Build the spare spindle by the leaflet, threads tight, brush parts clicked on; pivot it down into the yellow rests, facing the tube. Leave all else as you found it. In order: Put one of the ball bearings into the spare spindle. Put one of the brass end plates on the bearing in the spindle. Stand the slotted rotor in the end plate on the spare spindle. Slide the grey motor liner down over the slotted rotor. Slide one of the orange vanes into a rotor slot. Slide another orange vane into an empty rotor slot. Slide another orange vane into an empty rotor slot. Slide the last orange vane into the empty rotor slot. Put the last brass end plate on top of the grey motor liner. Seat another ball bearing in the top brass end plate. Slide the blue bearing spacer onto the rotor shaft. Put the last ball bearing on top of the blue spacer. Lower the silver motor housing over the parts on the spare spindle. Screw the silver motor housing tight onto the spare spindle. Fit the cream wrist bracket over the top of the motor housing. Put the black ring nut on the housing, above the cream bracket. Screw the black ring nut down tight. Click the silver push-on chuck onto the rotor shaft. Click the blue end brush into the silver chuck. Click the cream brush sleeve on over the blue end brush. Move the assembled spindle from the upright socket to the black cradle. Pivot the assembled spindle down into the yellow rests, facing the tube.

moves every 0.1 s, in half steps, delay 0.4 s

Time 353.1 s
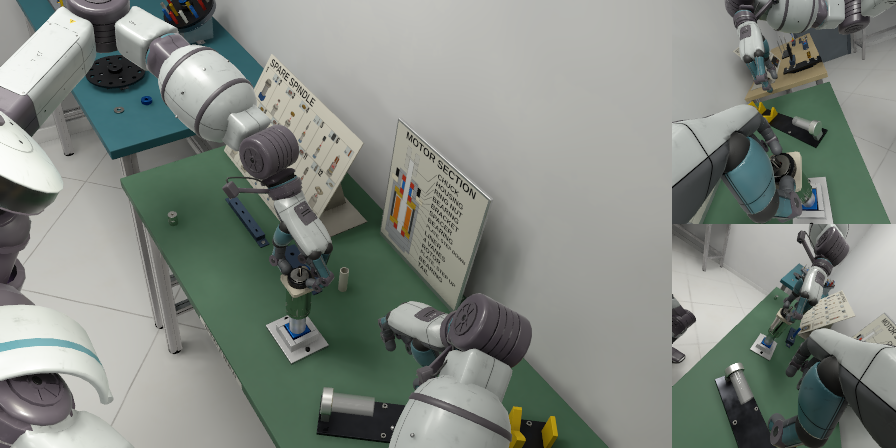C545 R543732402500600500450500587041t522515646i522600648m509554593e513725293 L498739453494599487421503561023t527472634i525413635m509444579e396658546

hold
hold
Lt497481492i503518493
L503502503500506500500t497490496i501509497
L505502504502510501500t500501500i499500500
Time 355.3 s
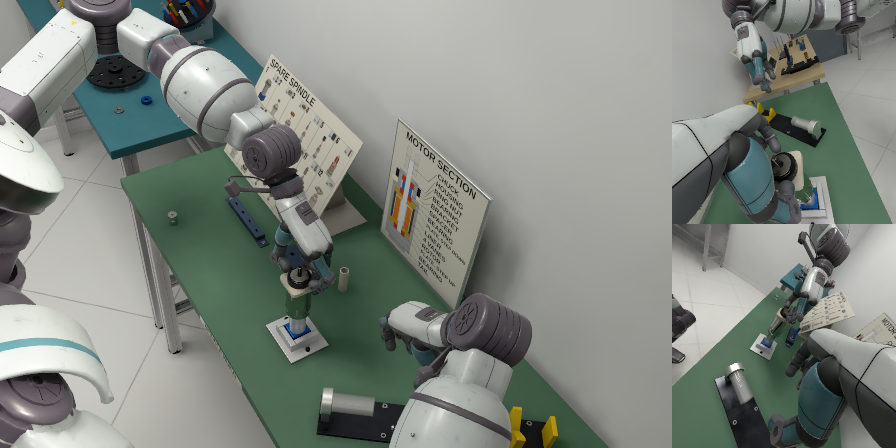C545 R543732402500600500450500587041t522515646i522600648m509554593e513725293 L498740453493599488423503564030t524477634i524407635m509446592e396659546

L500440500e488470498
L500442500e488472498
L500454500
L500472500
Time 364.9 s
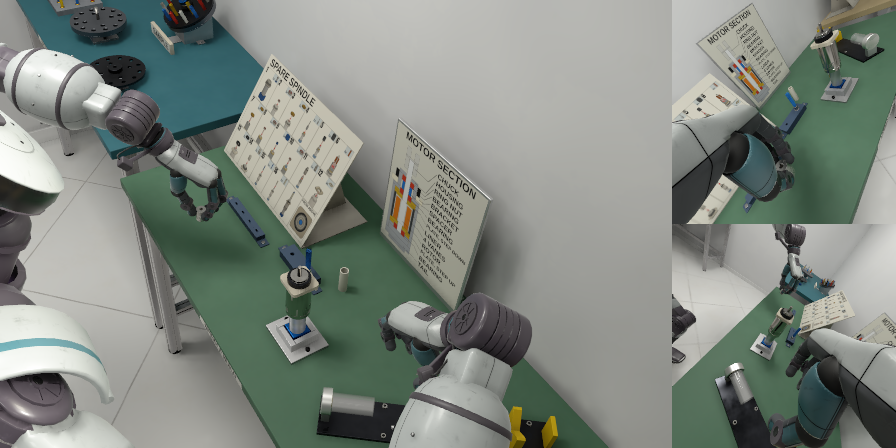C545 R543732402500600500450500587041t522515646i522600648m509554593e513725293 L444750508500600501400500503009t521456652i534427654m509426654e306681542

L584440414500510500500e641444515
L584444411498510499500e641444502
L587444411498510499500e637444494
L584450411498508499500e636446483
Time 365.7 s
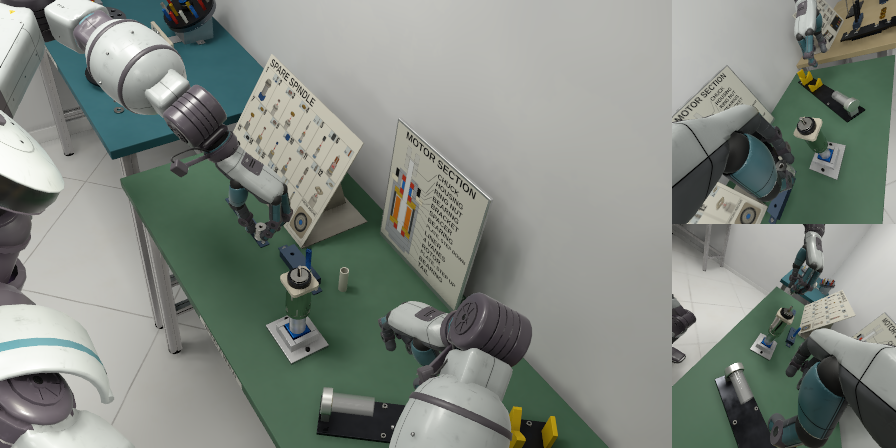C545 R543732402500600500450500586041t522515646i522600648m509554593e513725293 L482723468500600500402500519009t521456652i534427654m509426654e371655551

L530508467e547492484
L514518483
L504518495
hold
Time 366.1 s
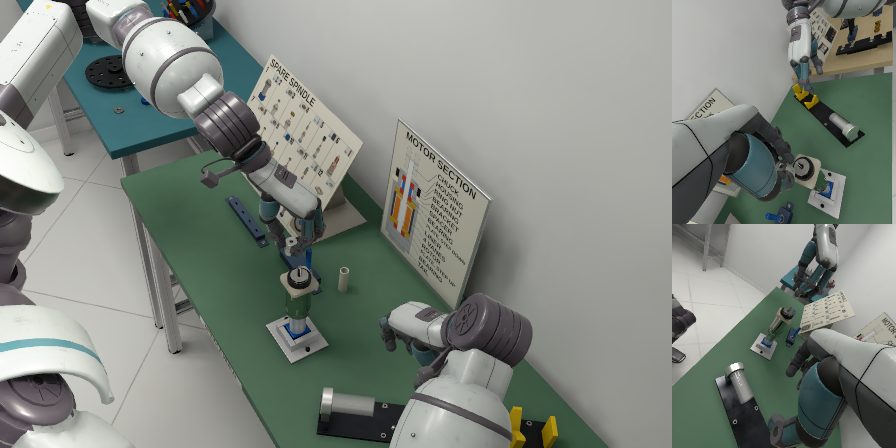C545 R543732402500600500450500587041t522515646i522600648m509554593e513725293 L494718456500600500402500522009t521456652i534427654m509426654e388651547

L500502503
L500500500500500500500
L500500500
L502502501498500499500
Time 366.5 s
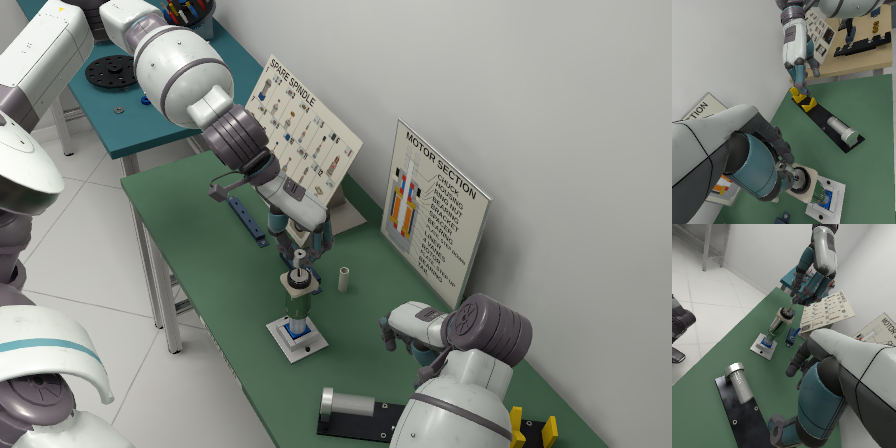C545 R543732402500600500450500587041t522515646i522600648m509554593e513725293 L497721453500600500403500523009t521456652i534427654m509426654e395651545

L500506503495500496500
L499510504494500495500
L499510502494500495500
L500508500
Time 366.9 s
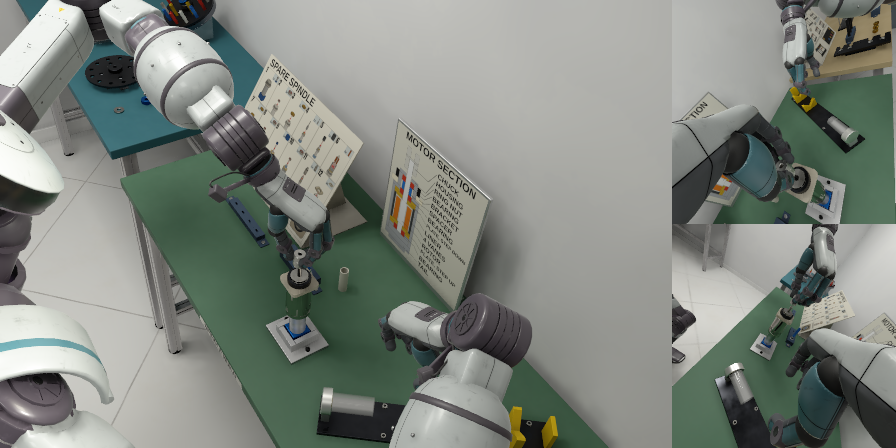C545 R543732402500600500450500587041t522515646i522600648m509554593e513725293 L497721453501600500403501523009t521456652i534427654m509426654e395651545

L500506500
L500504500
L500504500
L500506500
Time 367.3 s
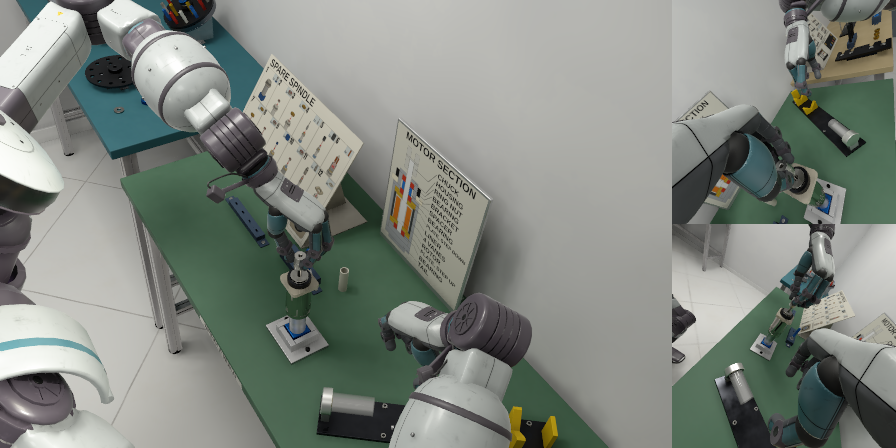C545 R543732402500600500450500587041t522515646i522600648m509554593e513725293 L497723453504600496403505522009t521456652i534427654m509426654e392654547

L500510500
L500510500
L500512500
L500510500
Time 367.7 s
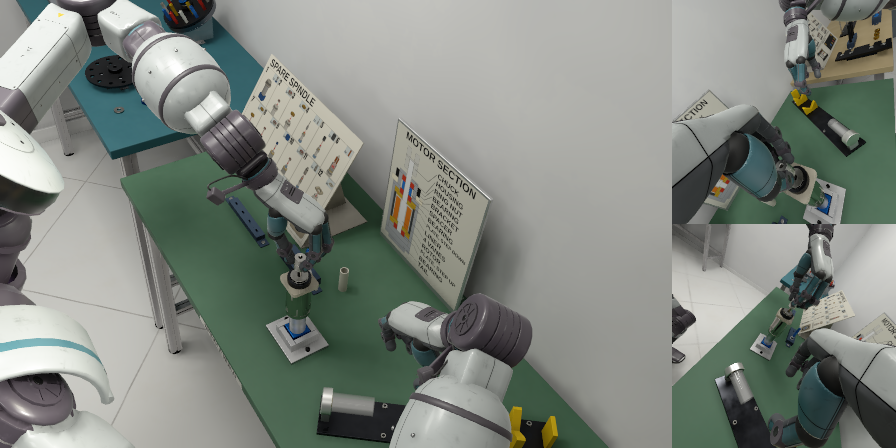C545 R543732402500600500450500587041t522515646i522600648m509554593e513725293 L497725453504600496403505523009t521456652i534427654m509426654e392655547

L500506500
L500504500
L500504500
L500500500
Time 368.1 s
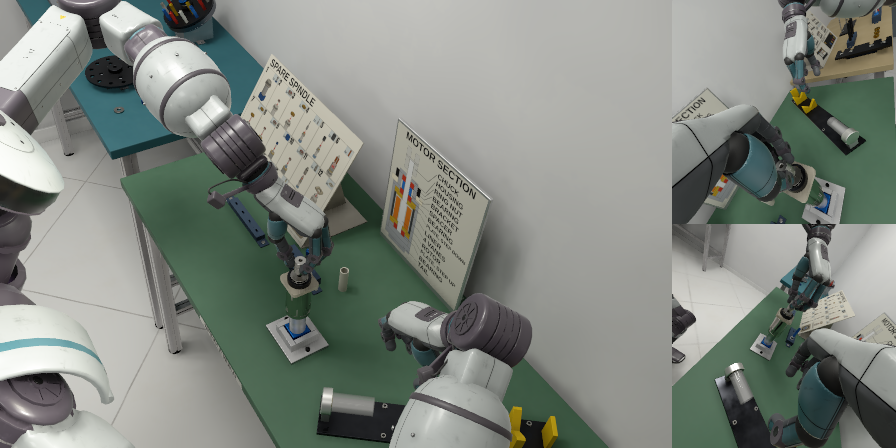C545 R543732402500600500450500587041t522515646i522600648m509554593e513725293 L497727453504600496403505523009t521456652i534427654m509426654e392657547

hold
L500500500
hold
hold
hold
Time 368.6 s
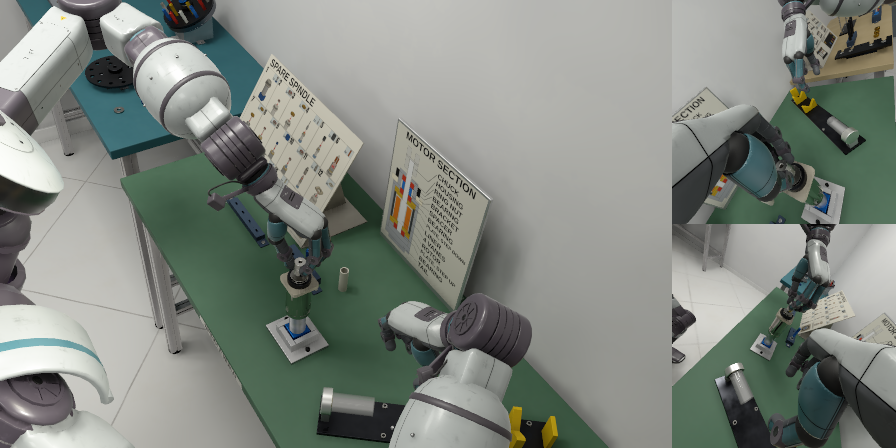C545 R543732402500600500450500587041t522515646i522600648m509554593e513725293 L497727453504600496403505522009t521456652i534427654m509426654e393657547

hold
L500502500
L500504500
L500508500
L500510500
L500512500
L500516500
L500518500
L499520502
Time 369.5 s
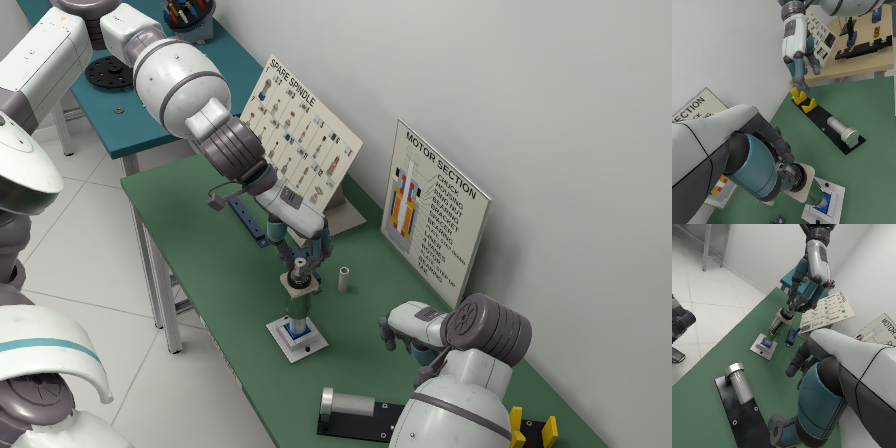C545 R543732402500600500450500587041t522515646i522600648m509554593e513725293 L497728453504600496403505523009t521456652i534427654m509426654e393658547

L499520502
L500524500t503471488
L500526500
L502500501500500500500
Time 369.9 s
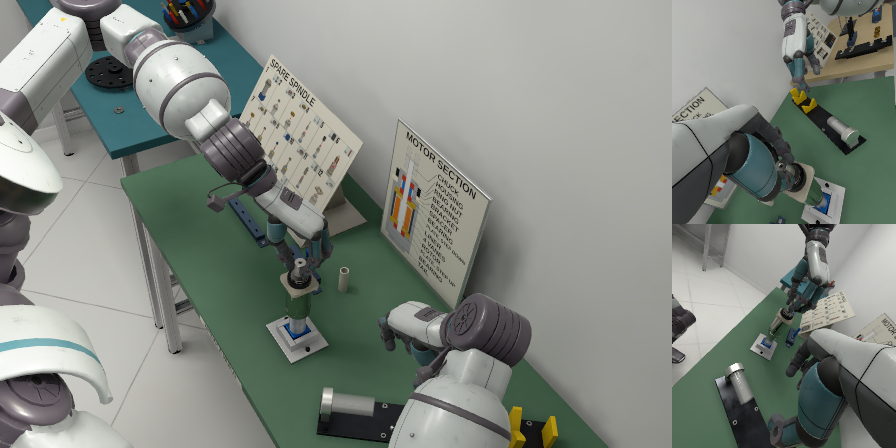C545 R543732402500600500450500587041t522515646i522600648m509554593e513725293 L497728453505600496403506522009t521456653i534427654m509426654e393658547

hold
hold
hold
hold
